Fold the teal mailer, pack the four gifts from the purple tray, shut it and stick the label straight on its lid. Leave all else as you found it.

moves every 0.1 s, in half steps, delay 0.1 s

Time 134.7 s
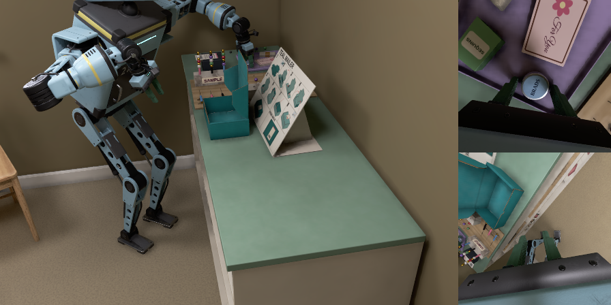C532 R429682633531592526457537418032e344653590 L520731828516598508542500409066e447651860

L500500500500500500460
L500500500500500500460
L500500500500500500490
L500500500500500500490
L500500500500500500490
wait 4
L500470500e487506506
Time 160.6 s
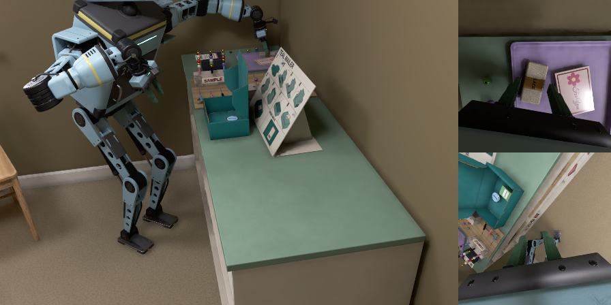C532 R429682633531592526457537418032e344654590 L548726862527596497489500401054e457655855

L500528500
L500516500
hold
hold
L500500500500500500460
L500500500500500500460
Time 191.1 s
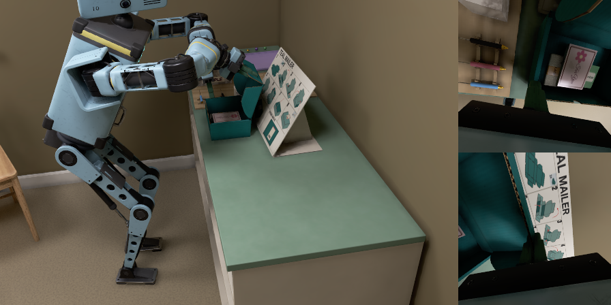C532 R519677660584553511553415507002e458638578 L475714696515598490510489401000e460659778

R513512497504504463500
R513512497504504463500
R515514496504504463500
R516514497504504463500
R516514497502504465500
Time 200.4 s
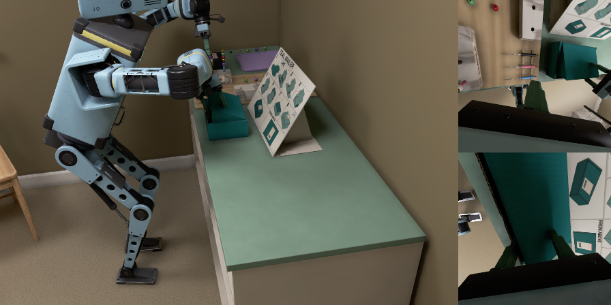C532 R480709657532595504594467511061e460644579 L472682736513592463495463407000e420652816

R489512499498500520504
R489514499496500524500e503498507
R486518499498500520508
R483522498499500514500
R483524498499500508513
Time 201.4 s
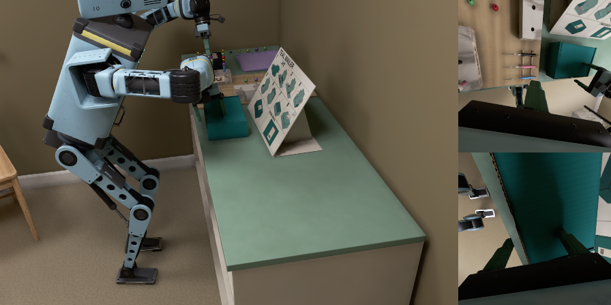C532 R474717657518598502598482512090e460649580 L472682736513592463495463407000e420651816

hold
hold
R500466500 L499496527508512494540
R506426501501500504460 L496490552518522488540
R533418509509500508460 L490486564521526485540
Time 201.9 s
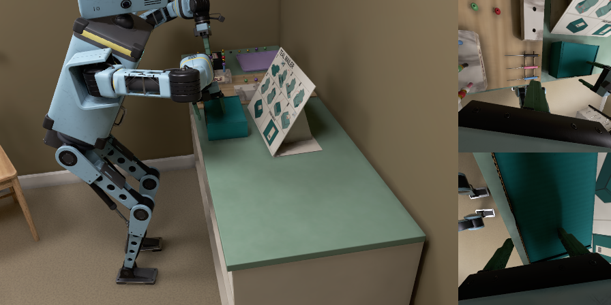C532 R475713657518598502598482512090e460648579 L472681740513593466488467406006e419651817

R561440515515498516460 L487488567523526487540
R578452520519498518461e502496506 L487490570523524487532
R582454521519500518500e507498515 L485492571523524487500
R580452523519500518500e510502522 L481492572521526485500
R573456518519500518500e514504530 L481494575520526486500
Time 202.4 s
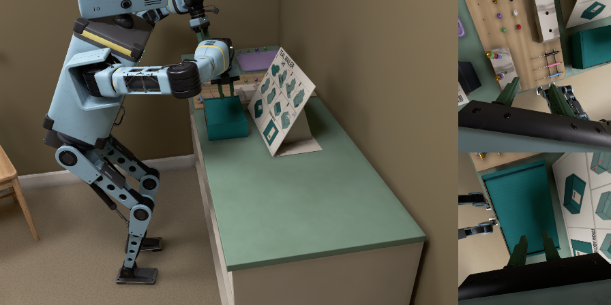C532 R492697661504598517599494511030e460643580 L468678758520596481463490408060e408651821

R544474510513500510500 L481498575521524488500
R517492505 L479498573523524487500
L478500572523526487500
L479502573523526487500
L479506573523524487500
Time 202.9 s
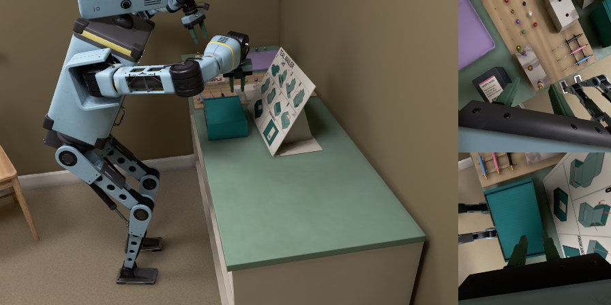C532 R500692664498597525599500511030e462644584 L463677778529595495442513420060e390651824

L481508572521524485500e422510496
L483512568521526485500e426514491
L483514568521526485500
L483520565521524488500
L485522564523524487500
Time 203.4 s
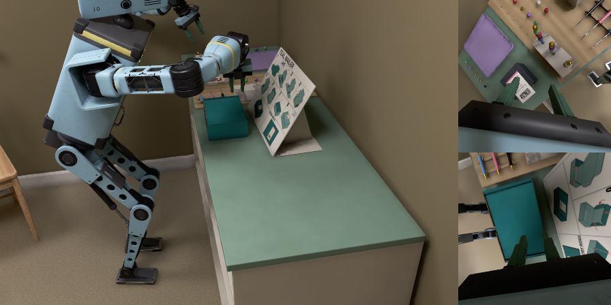C532 R500692664498597524599500510030e462644584 L458680798542591505429536440060e368654822

L485530561521526485500
L485534558521526485500e432514473
L486540555521524485500e436518472
L486548553521524485500e442514470
L485554551521524485500e444514468
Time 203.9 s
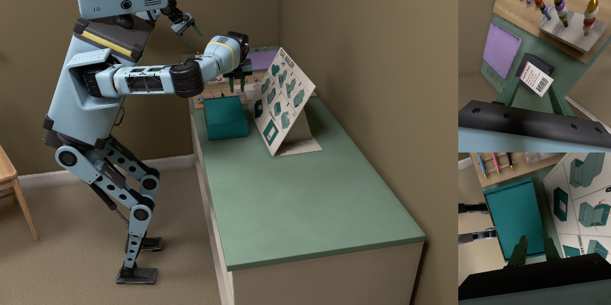C532 R500692664498597525599499510030e462644584 L454690814555582511424556467060e349656816

L484554547521522488500e455514472
L490534529512514493500
L496514511505506496500
hold
hold
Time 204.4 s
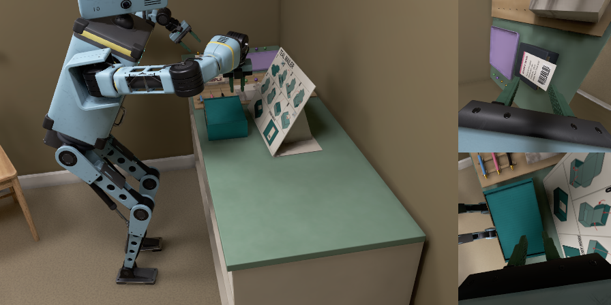C532 R500692664498597524599500510030e462644584 L452699822563576513425565485060e339659810

hold
hold
L499516498501502486500
L497532500505506471500
Re499500498 L497538500506506467500e456542461
Re499500498 L502536499506506469500e469546468
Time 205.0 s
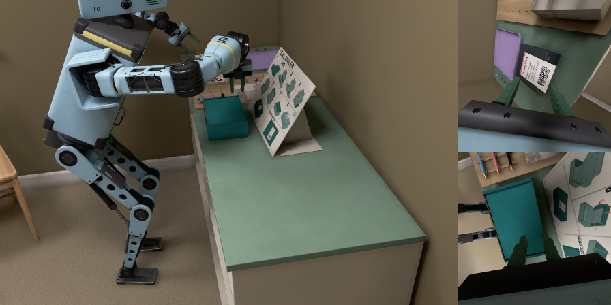C532 R500692664498597524599500510030e462644584 L451702822571569513432572487060e335661807

L518534501504504479500
L528530503
L521520504
R500500500
hold
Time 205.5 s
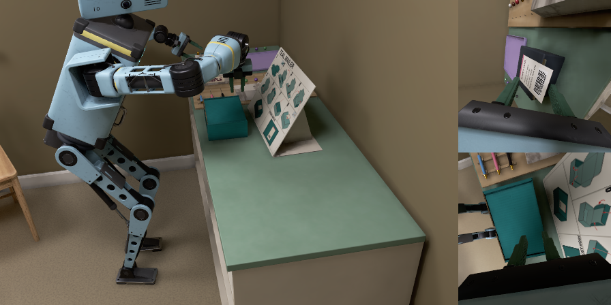C532 R501692664498597524599500510030e462644584 L455710822581557512444582491060e334670805

L499500498500500500495
L500500500
L501500502500500500495
hold
L500500500500500500495
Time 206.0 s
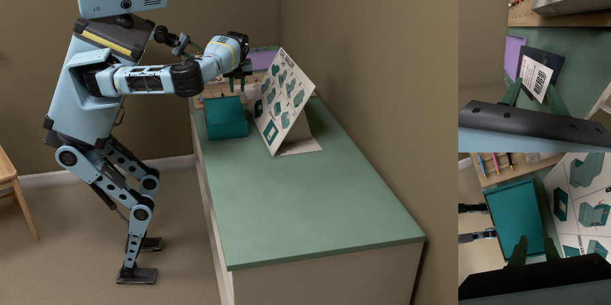C532 R500692663498597524599500510030e462644584 L455710822581557512444582491050e334670805

hold
L500500500500500500495
hold
L500500500501500502495
hold
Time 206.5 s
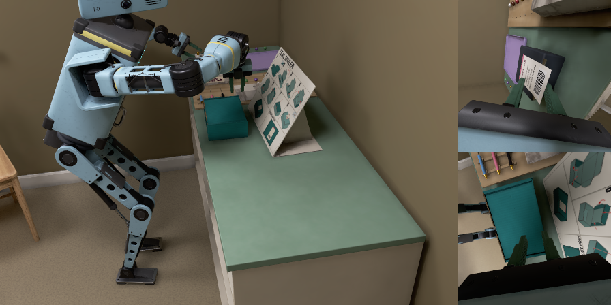C532 R500692663498597524599500510030e462644584 L455710822581557512444582491040e334670805

L500500500500500500495
hold
L500500500500500500495
hold
L500500500500500500495
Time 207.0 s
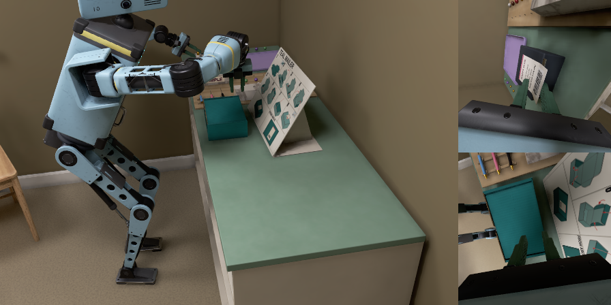C532 R500692663498597524599500510030e462644584 L455711822581557513443582492025e335670805

hold
L500500500500500500495
hold
L500500500500500500495
hold
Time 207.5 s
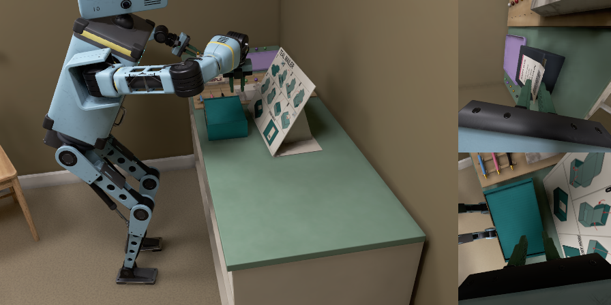C532 R500692663498597524599500510030e462644584 L455710822581557513443582492015e335670805

L500500500500500500497
hold
L500500500500500500497
hold
L500500500
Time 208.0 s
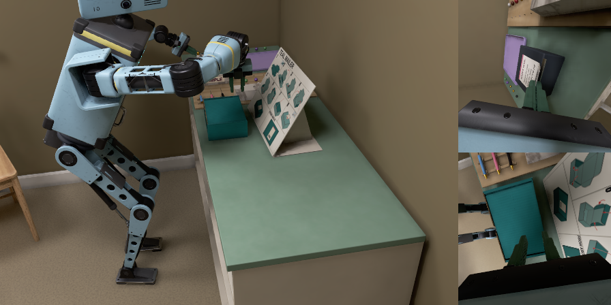C532 R500692663498597524599500510030e462644584 L455710822581557513443582492000e334670805

hold
hold
L503478500
L508456501e505488506
L515450503e510494510
L521450504e517492515
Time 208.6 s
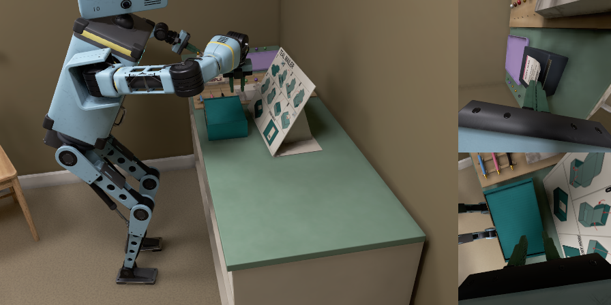C532 R500692663498597524599500510030e462644584 L456706822581558513443582492000e335668806

L527442504e521488519
L528432500e528488521
L527416489e530486522
L524406476e530486522
L527404463e539488525
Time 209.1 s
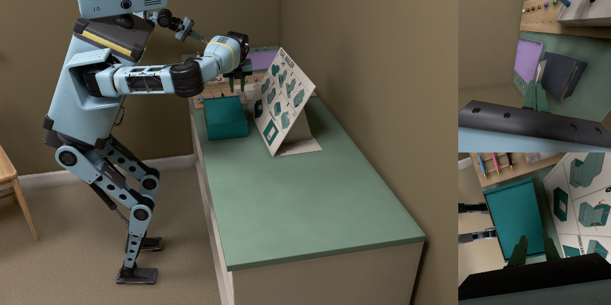C532 R500692664498597524599500510030e462644584 L463688822581557512443582491000e341665811

L533410455e551482531
L543426442500502500500e566480534
L550440431e583478536
L556450424e592474534
L557462418e601474529
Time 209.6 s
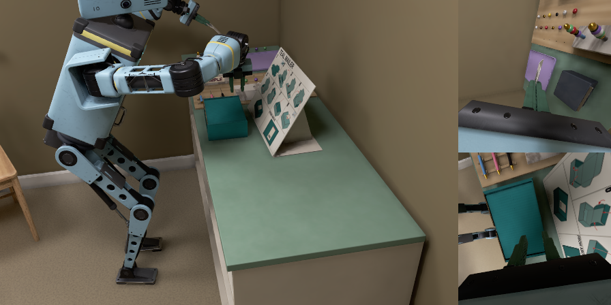C532 R500692664498597524599500510030e462644584 L473666808581557512443582492000e357660819

L556470414
L556478411500502500500
L553486406
L547490405
L542494402
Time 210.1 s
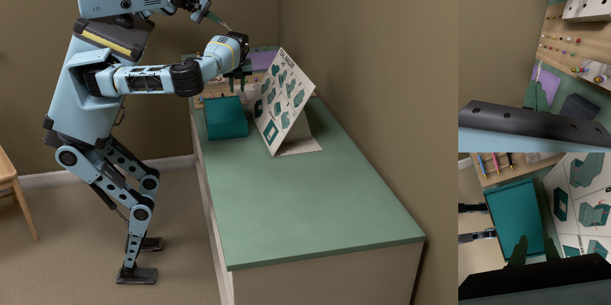C532 R500692663498597524599500510030e462644584 L488659784581558511443582492000e386652824

L538498400
L534502398e611472469
L528504398500502500500
L520506394
L514512393
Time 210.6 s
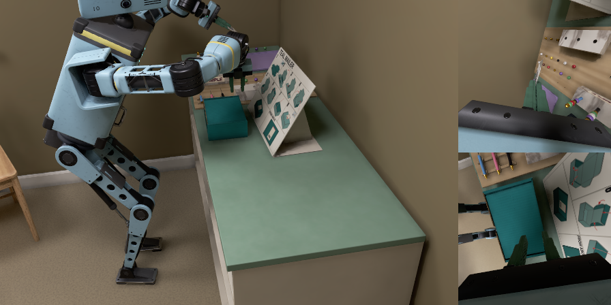C532 R500692664498597524599500510030e462644584 L497658757581557511443582492000e417645818

L507514394e600478432
L500516395e591478429
L490518395500502500500e585482421
L481522397e580490415
L475526399e574490407
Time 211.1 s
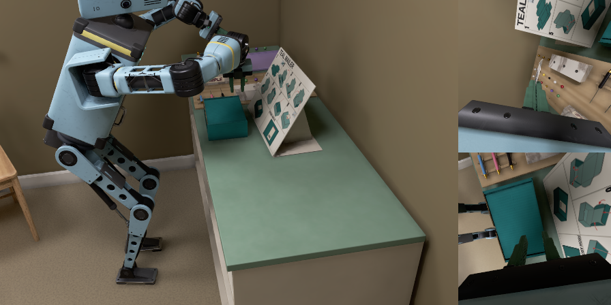C532 R500692663498597524599500510030e462644584 L498662728581558510443582493000e444640799

L469530401500502500500e563482406
L462536405e549458401
L455544413e537444396
L456554423500502500500e527446396
L460570432e520458394
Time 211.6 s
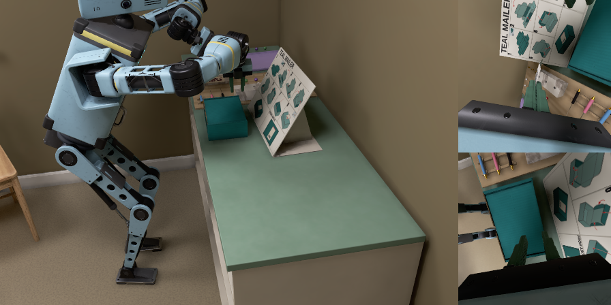C532 R500692664498597524599500510030e462644584 L489671702582557509443582493000e459632773

L474576436e518480395
L487574433e518500398
L500552418e511500396
L507528404e505504398
L511514399e501514406
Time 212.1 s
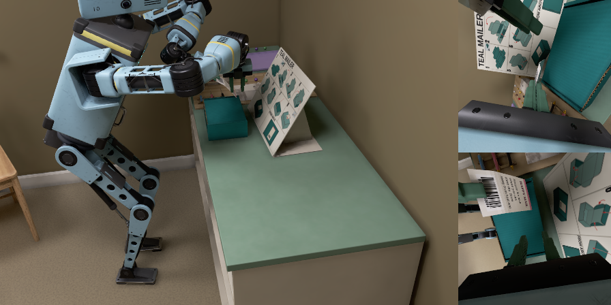C532 R500692664498597524599500510030e462644584 L483689682582557509443582494000e464627744

L510512404e498520414
R500500500 L507506438
L503502475
hold
hold
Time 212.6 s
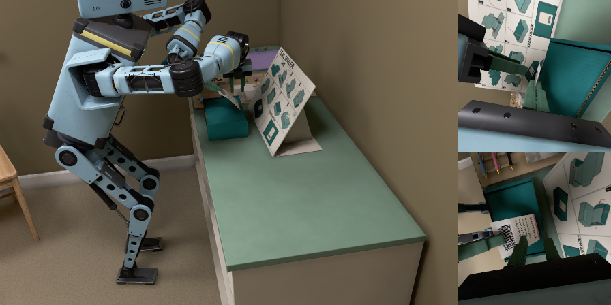C532 R500692663498597524599500510030e462644584 L485692663581557509443582494000e464630726

hold
hold
L496512501
L493524501
L493528501
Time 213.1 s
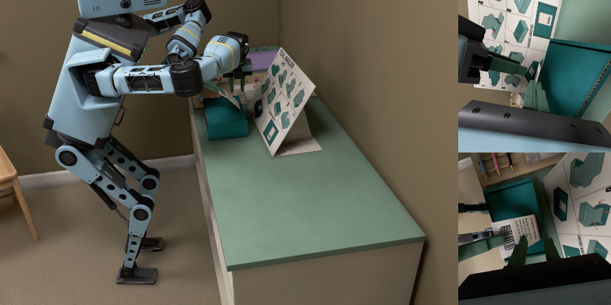C532 R500692663498597524599500510030e462644584 L485693663581557509443582494000e464631726

L494524499
L489522499
R498504501 L480524498
R491524505 L479528499
R483546511 L480532498
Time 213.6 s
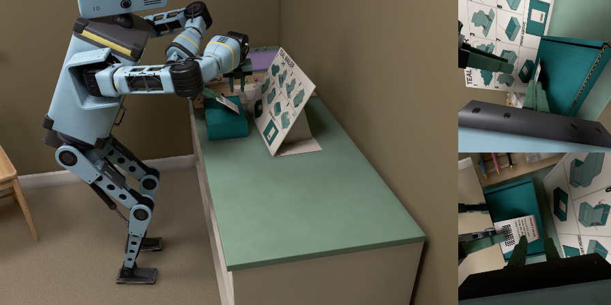C532 R500692664498597524599500510030e462644584 L482700663581557508443582494000e465635723

R480554514498500501500 L486534499
R479556515 L489534499e499514483
R479556515e501514502 L492534499e499516483
R479554512e501522502 L494532499
R488540507 L497520500
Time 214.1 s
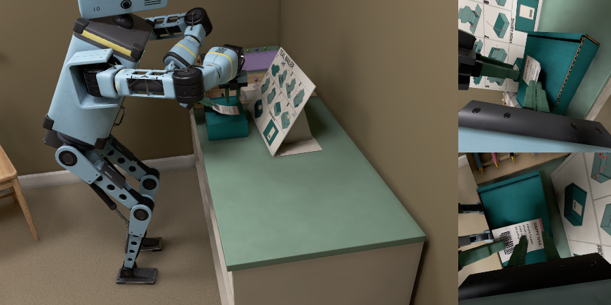C532 R495706667497597524599500511030e463650584 L478709662581557509443582494000e465640719

R496536501
R500528500 L500500500
R500526500
R500520500
hold
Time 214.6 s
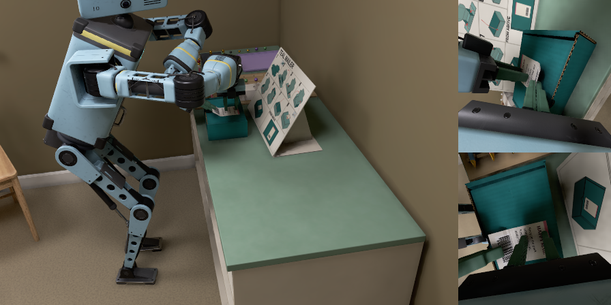C532 R493714668498597524599500511030e463655584 L478711662582557509443582494000e465642718

hold
L500498500500500500514
L500494500
L503492500
L500490500
L492488499
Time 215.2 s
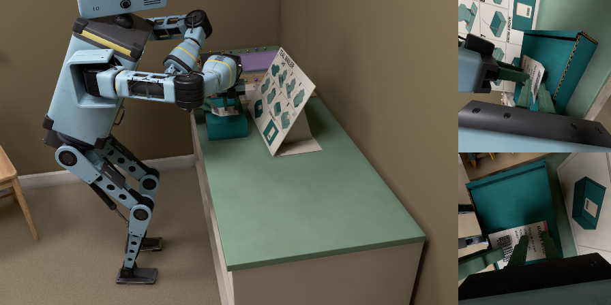C532 R493714668497597524599500511030e463655584 L478711663582557509443582494014e465642718

L483486498
L482486497
L481484502500500503500
Re500510500 L472472523500500516500e500462526
L464460547497498528540e502440560
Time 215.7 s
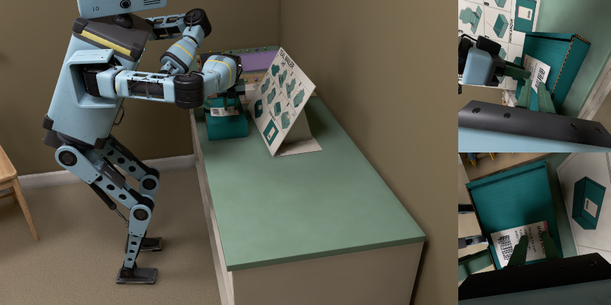C532 R493714668498597524599500511030e463655585 L473707662581558508442582494014e464640718

L469460561491496533540e506452590
R500516500 L483468562488494533540e507476605
R500496500 L497474564487490531540e505488614
R492476499 L506478565484488531540
R465472498 L507478566483488529540
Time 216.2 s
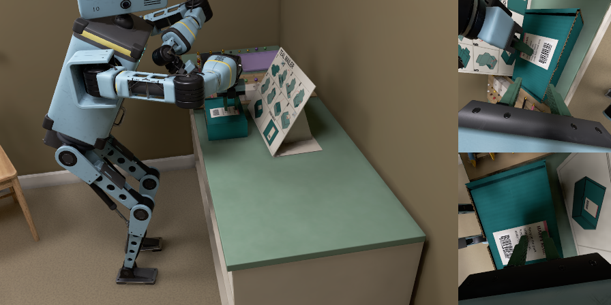C532 R493714668497597524599500511030e463655585 L467698677562578506423562485058e465631741

R437486495e489484473 L504478566484488528537
R442504495 L505476563485488530500
R466518496 L506476562485488530500
R486526499 L506476562483488529500
R496526498 L504478559484488528500
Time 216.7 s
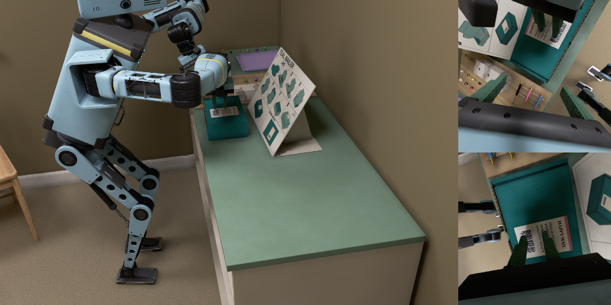C532 R482712667497597524599500511030e461653580 L469691695538593498412535468110e460633772

R499516498 L502486537491492518500
hold
hold
hold
hold
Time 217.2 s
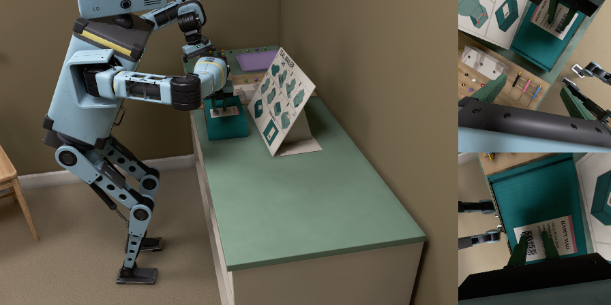C532 R481714667498597524599500511030e461654579 L469688703525596492410521461110e454636785

hold
R499468496 L503490526493496511500
R497428487498500501540 L505480547488492523500
R498418463497508497540e480452465 L503484539489492519500e468504544
R494436433496518495540e466460445
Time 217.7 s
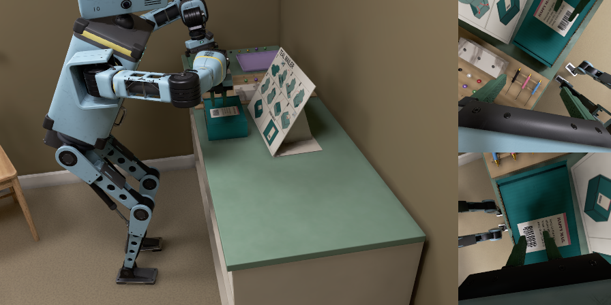C532 R481705664498597524600500510041e460651578 L470685709516598488410509457110e450637791

R495452411496522495540e453466430 L500498497
R495460404496524495540 L500500497
R494462407495524497533
R493460408495522497500
R493462408495522497500
